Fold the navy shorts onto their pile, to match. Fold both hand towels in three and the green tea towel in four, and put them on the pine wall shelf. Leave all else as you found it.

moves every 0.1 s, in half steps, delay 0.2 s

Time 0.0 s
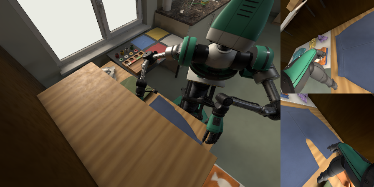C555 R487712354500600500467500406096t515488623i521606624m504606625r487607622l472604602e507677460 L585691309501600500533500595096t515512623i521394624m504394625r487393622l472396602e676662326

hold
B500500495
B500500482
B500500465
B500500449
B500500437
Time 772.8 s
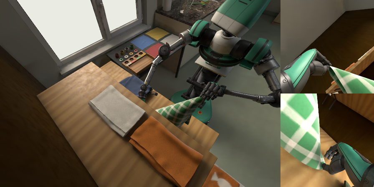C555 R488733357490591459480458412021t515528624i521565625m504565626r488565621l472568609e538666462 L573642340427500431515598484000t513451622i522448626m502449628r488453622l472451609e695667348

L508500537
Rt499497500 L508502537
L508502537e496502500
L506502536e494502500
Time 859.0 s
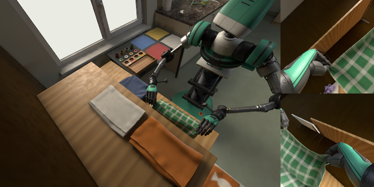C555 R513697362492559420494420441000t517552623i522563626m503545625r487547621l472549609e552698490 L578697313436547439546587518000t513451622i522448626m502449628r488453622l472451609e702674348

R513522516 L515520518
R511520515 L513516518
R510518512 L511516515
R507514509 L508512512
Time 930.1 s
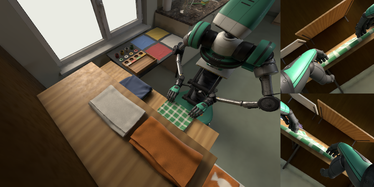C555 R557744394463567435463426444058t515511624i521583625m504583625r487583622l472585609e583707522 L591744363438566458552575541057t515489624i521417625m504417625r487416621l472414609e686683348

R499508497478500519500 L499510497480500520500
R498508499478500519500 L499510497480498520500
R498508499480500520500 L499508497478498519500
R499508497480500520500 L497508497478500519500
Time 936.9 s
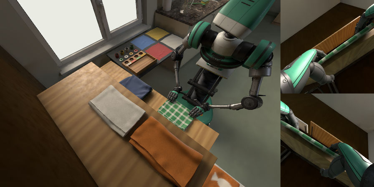C555 R556748393448524418493403477058t515511624i521584625m504584626r487583622l472585609e578712507 L589747362422524442523597509059t515489624i521415626m504416625r487416621l472414609e678697360

hold
Ri500494500m500495499r501499500 Li500511499m500507499
hold
Ri500494500m500495499
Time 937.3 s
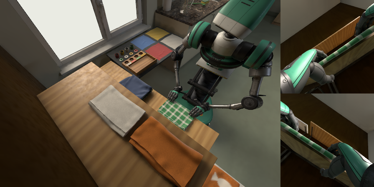C555 R556747393448524418493403477058t515511624i521583625m504583625r488583622l472585609e578711508 L590747362422524442523597509058t515489624i521416625m504417625r487416621l472414609e678697360

Li500511499
hold
Rt500503501i500497500m500497500r500497500l500496500 Lt500497500i500505500m500503500r500503500l500502500
R502504501t500506501i500499500m500499500r500495500l500494500 L503504503t500495500i500501500m500501500r500505500l500504500
R501500503503500499500t500505500i500499500m500499500 L505502504t500495500i500501500l500504500
R501498503t500504500i500499500m500499500r500495500l500494500 L503498503t500496500i501500500m500501500r500505500l500504500
R501496503t500504500i499500500m500499500r500495500l500494500 L504496501t500496500i501500500l500504500
R502494501t500504500i499500500r500495500l500494500 L504494501t500496500i500500499r500505500l500504500
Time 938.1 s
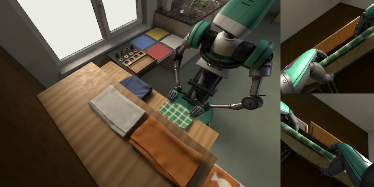C555 R556747394448525418492403476053t515516624i521584626m504584626r488581622l472579609e578711509 L590747362423524442523597510054t515484624i521415625m504416626r487419621l472419609e679697360

R502492501t500504500i500500499r500495500l500494500 L503492503i499500500r500505500l500504500
R501492503t500504500i501500500r500494499l500494500 L501492503t500497500r500505500l500504500
R501492503501500498500t500504500r500494499l500495500 L502494501t500497500r500505500l500504500
R501492503t500504500r500494500l501495500 L502494501t500497500r500505500l500504500
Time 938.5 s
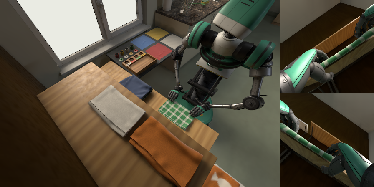C555 R556746394448525418492403476048t515521625i521583625m504583626r488577622l472571609e578711510 L591746363423525442524597510050t515481624i521415625m504417626r487423622l472424609e680696359

R504492501t500504500r500495500l501495500 L501492503501500498500t500497500r500505500l500504500
R504494501t500504500r500495500l500495500 L501492503t500497500r500505500l500505500
R502494501t500504500r500494500l500495500 L501492503t499497500r500505500l500505500
R501494503t500504500r500494500l500495500 L501492503t499497500r500505500l500505500
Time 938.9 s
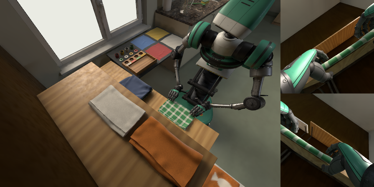C555 R557744394448526419491404475044t515525625i521584625m504583626r488571622l473565609e578710511 L591744363423526442524596510047t516477624i521415625m504417626r487429622l472429609e681695358

R501492503t500504500r500494500l500495500 L502492501t500497500r500505500l500506500e496494494
R502492501t500504500r500494500l500495500 L502494501502500501500t500497500r500505500l501506500
R502492501t500504500r500494500l500495500 L501494503t500496500r500505500l501506500
R502492501t499504500r500494499l500495500 L502492501r500506500l500506500
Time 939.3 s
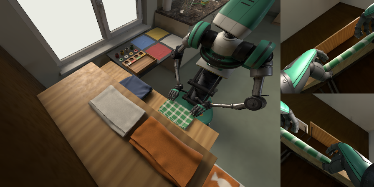C555 R557743394448526419491404475039t516530625i521584625m504583626r488564622l472558609e578710512 L591743363423526442524596510043t515474624i521415625m504417626r487435622l472436609e680694357

R501492503t499504500r500493499l500495500 L502492501t500496500r500506500l500506500
R501492503t500504500r500494499l500495500 L502492501t500496500r500506500l500506500
R502492501501500498500t500505500r500495500l500495500e505500508 L501492503r500506500l500506500
R502492501t500505500r500495500e506500507 L501492503t500497500r500506499l500506500
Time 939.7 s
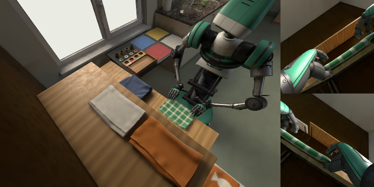C555 R557741395448526419491404475035t515534625i521584625m504583626r487557622l472552609e578709513 L592742363423526442524596511039t515470624i521415625m504417626r487441622l472443610e681694356

R502494501t500505500r500495500e504498506 L502494501t500496500r500506499l500506500
Rt500506500r500494500 L502496501r500506499
R500498500t500506500r500494500 Lt500496500r500506500
Rt500507499r500495500 Lt500496500r501506500
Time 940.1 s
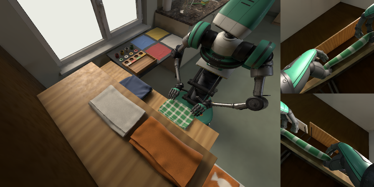C555 R558740395448526419490404475029t515539625i521584625m504583626r487552622l472549609e578709514 L592740364423526442524596511035t515466625i521415625m504417626r487447622l472450610e682693356

Lt500496500
Rr500503500l499504501 Lt500495500
Rt501508496i499495499m500497499r500530499l499524501 Lt499495500
Rt502516492i499489499m500494499l501530500 Lt499495500
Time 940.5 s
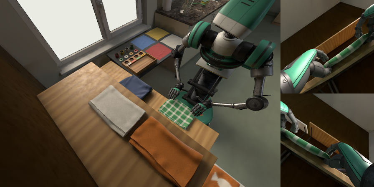C555 R558740395448526419490404475023t515545624i521584625m504583626r487549622l472550609e578709514 L592740364423526442524596511031t516462625i521415625m504417626r487451623l472451610e682693356

Rt502521489i499486499m500492499r501523499 Lt500493500
Rm500494499r501507499l502511498
Rt501510496i500493499m500495499r500499500l500501499 Lt500495499
Ri500492499 Lt501489496i500507500m500505499r500476499l498480501
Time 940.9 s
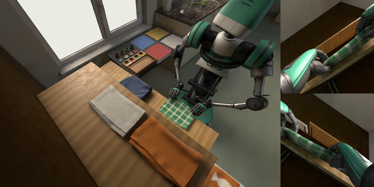C555 R558740395448526419490404475000t517560617i520575625m504577625r487577622l473579609e578709514 L592740364423526442524596511026t515456625i521415625m504417626r487451623l472451610e682693356

Rr500498500 Lt502481492i500512499m500508499r500473499l500470500
Rl500499500 Lt503476488i500516498m500510498l501474499
Rt501508496 Lt502481491i500513498m500508499r500492499l502489498
Rm500496499 Lt501488494m500506499
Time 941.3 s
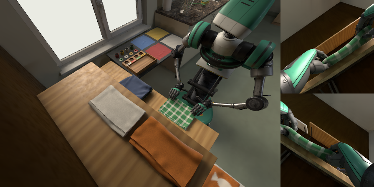C555 R558740395448526419490404475000t517561618i521576625m504576624r487575621l472577609e578709514 L592740364423526442524596511001t517440619i521425625m504424625r487426622l471426610e682693356

Ri500490498 Lr500502500
Rt500508496r500499500 Li500511499m500506499r500502500l500501500
hold
Li500511498
Rt501508496m500495499l500499500 Lm501506499r500501500l500501500
hold
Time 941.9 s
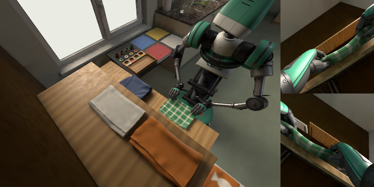C555 R558740395448526419490404475000t517562618i521577625m504577625r487574621l472576609e578709514 L592740364423526442524596511000t517440620i521425625m504426625r487427622l472426609e682693356

Rt501510495i500487498m500493499r500498500l500497500
hold
hold
Rr500499500
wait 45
R500496500 L500494500
R500490500 L500490500
R502484501 L500482500
R501480503499498502500 L498478499
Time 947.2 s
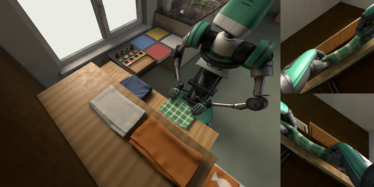C555 R558740395448526419490404475000t517563619i521577626m504577625r487572621l472574609e578709514 L592740364423526442524596511000t517440620i521425625m504426625r487428622l472426609e682693356

R499474502 L499474497
R497470501 L498472499
R500468500 L500468500
R502468501 L500468500
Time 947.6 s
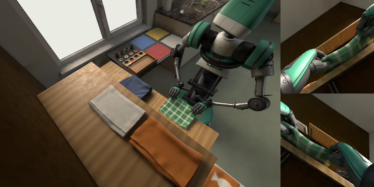C555 R558735395449526418491404475000t517563619i521577626m504577625r487572621l472574609e577708516 L592735364423526442524596511000t517440620i521425625m504426625r487428622l472426609e684690354

R500468500 L499468497
R498468499 L499470497
R499468497 L498468499e503482486
R499468497 L498468499
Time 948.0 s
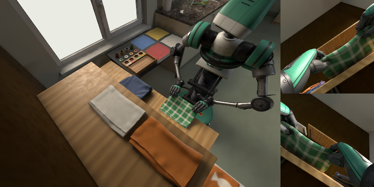C555 R558729395449526418491404475000t517563619i521577626m504577625r487572621l472574609e576706518 L591729363423526442524596511000t517440620i521425625m504426625r487428622l472426609e686688352

R499470497 L499468497
R498468499 L499470497
R498472499 L498472499
R499474497 L498476499
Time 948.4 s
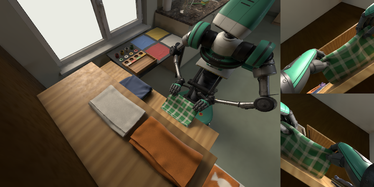C555 R557723394449526418491404475000t517563619i521577626m504577625r487572621l472574609e575705520 L591723363423526442524596511000t517440620i521425625m504426625r487428622l472426609e687684349

R499480497 L498480499
R498486499 L500486500
L501492498
hold
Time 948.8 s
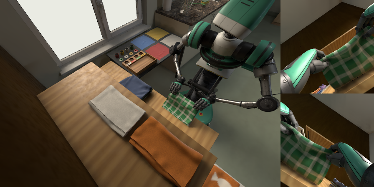C555 R557718394449526418491404475000t517563619i521577626m504577625r487572621l472574609e575704521 L591718363423526442524596511000t517440620i521425625m504426625r487428622l472426609e688683348

hold
hold
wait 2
R501490498 L500490500
R499478497e505500504 L498480499
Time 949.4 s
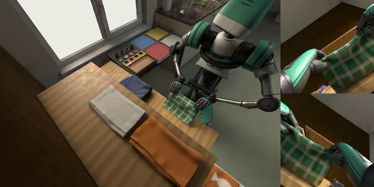C555 R557718394449526418491404475000t517563619i521577626m504577625r487572621l472574609e575704521 L591718363423526442524596511000t517440620i521425625m504426625r487428622l472426609e688682348

R497466497e504498506 L497466497
R495456496e502496505 L495456496
R494446493e499496504 L492446493
R493440491e499498502 L491440490
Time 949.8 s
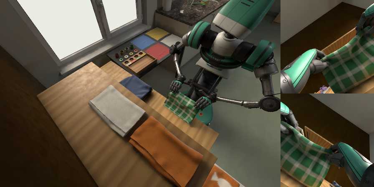C555 R556712393448526418491404475000t517563619i521577626m504577625r487572621l472574609e575704522 L590712362423526442524596511000t517440620i521425625m504426625r487428622l472426609e690680347

R490438488e501502498 L492438488
R488436487 L490438488
R486438486 L486438486e507468488
R485440484 L483438483
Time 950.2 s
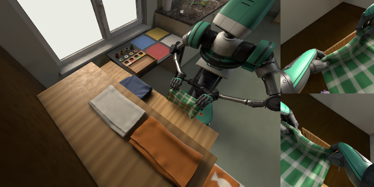C555 R554698391448526418491404475000t517563619i521577626m504577625r487572621l472574609e576704522 L588698359423526442524596511000t517440620i521425625m504426625r487428622l472426609e693674345

R482440480500500500500 L482440480501500498500
R480442480 L481442478
R481442478501500498500 L479442477
R479442477503500499500 L479442477502500501500e502470490
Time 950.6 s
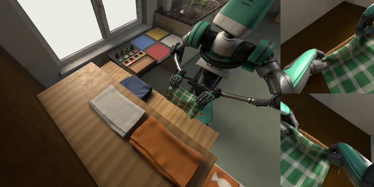C555 R550688387449526418491404475000t517563619i521577626m504577625r487572621l472574609e576706518 L584688356423527442525596511000t517440620i521425625m504426625r487428622l472426609e694668343

R479442477 L479442477503500499500e499470491
R479442477 L479440477e501470492
R480442480501500498500 L480440480e503472493
R482442480 L482438480500500500500
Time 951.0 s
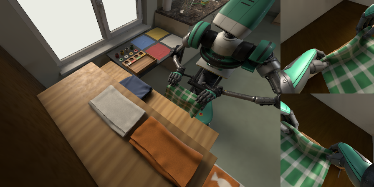C555 R546676382449528419490404474000t517562619i521577626m504577625r487572621l472574609e572708511 L580676351423528442526596513000t517440620i521425625m504426625r487428622l472426609e694662341

R485442482503500499500 L485440482501500498500
R487440484 L485440484503500499500
R486438486501500498500 L487438484
R486440486501500498500 L486438486e498470495
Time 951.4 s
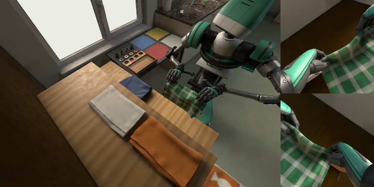C555 R542664378449529419489404473000t517562619i521577626m504577625r487572621l472574609e562704504 L576664347424530442527595513000t517440620i521425625m504426625r487428622l472426609e694657340

R487440484 L487436484501500498500
R487440484503500499500e451464467 L486436486
R487438484 L486438486503500499500
R486438486503500499500 L488438487503500499500
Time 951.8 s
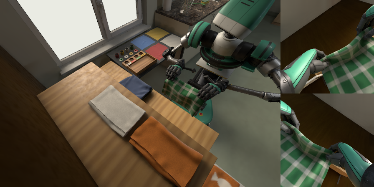C555 R539652375449530419488405472000t517562619i521577626m504577625r487572621l472574609e553698497 L573651344424531443528595514000t517440620i521425625m504426625r487428622l472426609e694651339

R488438487 L488436487
R488438487501500498500 L489436485501500498500e496468499
R488436487501500498500 L488436487e496466499
R488436487 L488436487503500499500e494468500
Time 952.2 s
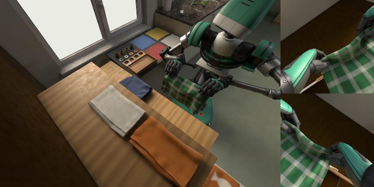C555 R536639372449532420487405470000t517562619i521577626m504577625r487572621l472574609e545691489 L570639341424533443529594516000t517440620i521425625m504426625r487428622l472426609e693646339

R488436487501500498500 L490436488e491472501
R488438487 L490436488e491472501
R489438489503500499500 L489436489501500498500
R489436489 L489434489
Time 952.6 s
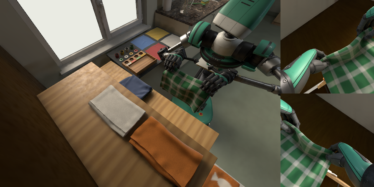C555 R534626369450533420486406470000t517562619i521577626m504577625r487572621l472574609e540684482 L568626338425534444530594517000t517440620i521425625m504426625r487428622l472426609e691640339

R489436489503500499500 L491434490
R491436490e483454470 L493434491503500499500
R493434491501500498500m500493498 L493434491
R492436493 L492434493e490464505
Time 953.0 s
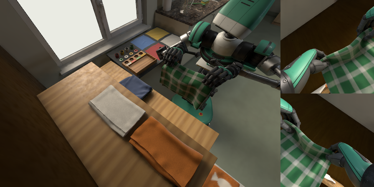C555 R532613367450535421485406468000t517562619i521577626m504577625r487572621l472574609e536675475 L565613335425536444531593518000t517440620i521425625m504426625r487428622l472426609e689634339

R492440493501500498500 L494442493500500500500
R494448493 L495448496501500498500
R495460496 L498458495
R499472497500500500500 L499472497
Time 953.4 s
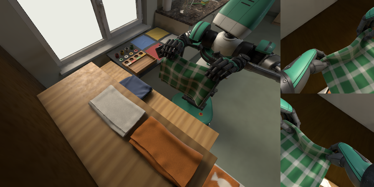C555 R530600365451536421484407467000t517562619i521577626m504577625r487572621l472574609e535666469 L564600334426537444532593519000t517440620i521425625m504426625r487428622l472426609e687628340

R498484499 L498486499
hold
L500498500
hold
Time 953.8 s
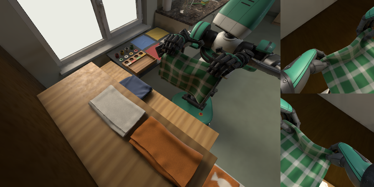C555 R530598364451537421484407467000t517562619i521577626m504577625r487572621l472574609e534664467 L563598333426537444532593519000t517440620i521425625m504426625r487428622l472426609e686627341

hold
hold
hold
hold
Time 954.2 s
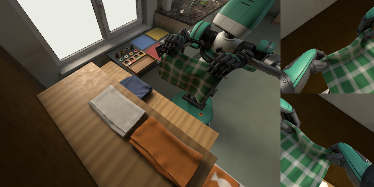C555 R529598364451536421484407467000t517562619i521577626m504577625r487572621l472574609e534664467 L563598333426537444532593519000t517440620i521425625m504426625r487428622l472426609e686627341

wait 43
R494498504500498500500 L496498505
R488496508 L488496508
R478496513500498500500 L479494516502498501500
R470494517 L473494522
R463492520501496498500 L466492528501496498500e459480508
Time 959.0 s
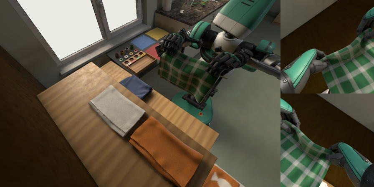C555 R527597366452537421484407467000t517562619i521577626m504577625r487572621l472574609e534664469 L561597335426537444532593519000t517440620i521425625m504426625r487428622l472426609e683626341

R459490523 L464492529501496498500e455476511
R457490524502496501500 L463490531500496500500
R456490526502496501500 L461492530500496500500
R457492524500494500500 L461492530500496500500
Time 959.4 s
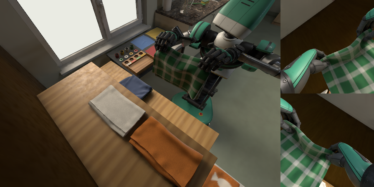C555 R519596370454537420484407466000t517562619i521577626m504577625r487572621l472574609e532662475 L554596340427538443532593521000t517440620i521425625m504426625r487428622l472426609e674622343

R457492524501494498500e492486538 L461492530500496500500
R457492524e493484536 L462490528502496501500
R457490524500496500500 L461490530503496499500
R459490523500496500500 L463490531501496498500
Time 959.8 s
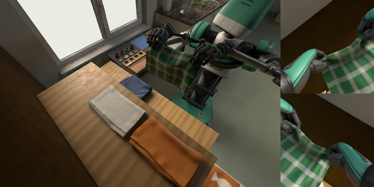C555 R509594375457539418485408465000t517562619i521577626m504577625r487572621l472574609e531660483 L545594346429539441531592523000t517440620i521425625m504426625r487428622l472426609e664620346

R457490524501496498500 L463490531500496500500e453480527
R457490523503496499500 L461490530500496500500
R457492523502494501500 L461492530500496500500
R457492523 L461492530500496500500
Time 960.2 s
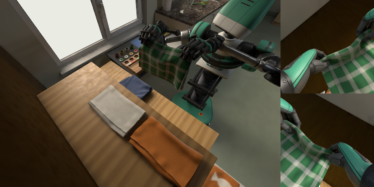C555 R501592380459539418485408464000t517562619i521577626m504577625r487572621l472574609e530657488 L538592352431539439531592524000t517440620i521425625m504426625r487428622l472426609e654617351

R457492524500496500500 L462490528502496501500
R462492522501496498500 L467490526502496501500
R467492520501496498500 L472494524500496500500
R475492514 L478494518e476488525
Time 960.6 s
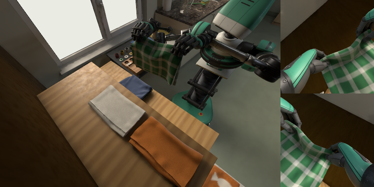C555 R493591384462540417486408462000t517562619i521577626m504576625r487572621l472574609e530654492 L530591357433540437531592526000t517440620i521425625m504426625r487428622l472426609e645615357

R483494511 L484496513500498500500
R492498505
hold
R500500500
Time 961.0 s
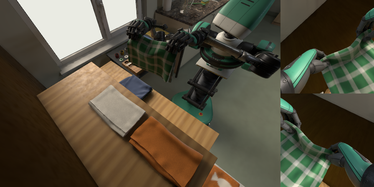C555 R489590387463540416486408462000t517562619i521577626m504576625r487572621l472574609e530653493 L526590360434540436531592526000t517440620i521425625m504426625r487428622l472426609e641614361

hold
L500498500
hold
hold
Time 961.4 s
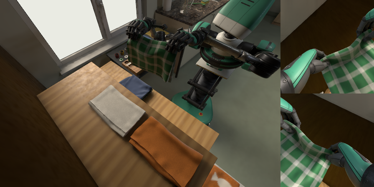C555 R489590387463540416486408462000t517562619i521577626m504576625r487572621l472574609e530653493 L527590360434540436530592526000t517440620i521425625m504426625r487428622l472426609e641614361

hold
B503498499
B508495498
B513492496
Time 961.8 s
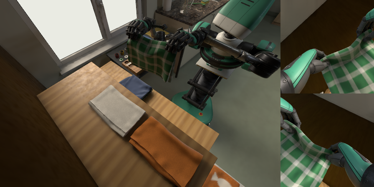C555 R489590387463540416486408462000t517562619i521577626m504576625r487572621l472574609e530653493 L527590360434540436530592526000t517440620i521425625m504426625r487428622l472426609e641614361

B518490495
B522487494
B527485493
B530483491
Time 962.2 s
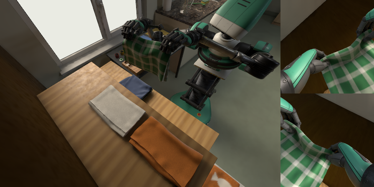C555 R480590387462540417486408463000t517562619i521577626m504576625r487572621l472574609e522653492 L517590359433540437531592526000t517440620i521425625m504426625r487428622l472426609e632614359

B533481490
B535478490
B538477489
B540476489
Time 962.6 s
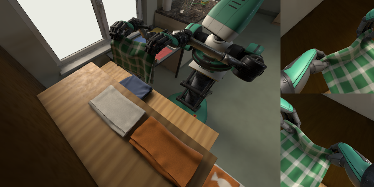C555 R461590387459540418485408463000t517562619i521577626m504576625r487572621l472574609e509653491 L498590359431540439531592525000t517440620i521425625m504426625r487428622l472426609e615614355

B541476488
B541476489
B541476488
B540476489
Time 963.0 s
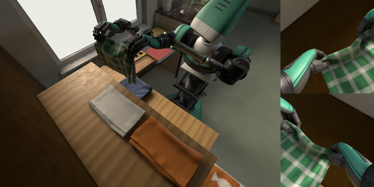C555 R443590387457540419483408463000t517562619i521577626m504576625r487572621l472574609e492653491 L479590358430540441532592524000t517440620i521425625m504426625r487428622l472426609e593614351

B539477489
B537479490
B534480490
B530482491
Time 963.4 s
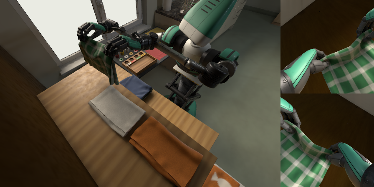C555 R423590389454540420482408464000t517562619i521577626m504576625r487572621l472574609e475653490 L458590359428540443533592523000t517440620i521425625m504426625r487428622l472426609e572614348

B527484492
B523487493
B519489495
B514492496
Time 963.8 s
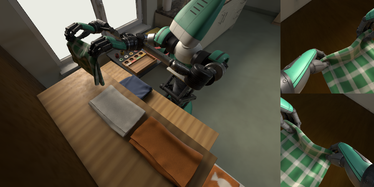C555 R409590390453540422481408464000t517562619i521577626m504576625r487572621l472574609e463653491 L443590359427540445534592522000t517440620i521425625m504426625r487428622l472426609e557614346

B510495498
hold
hold
hold
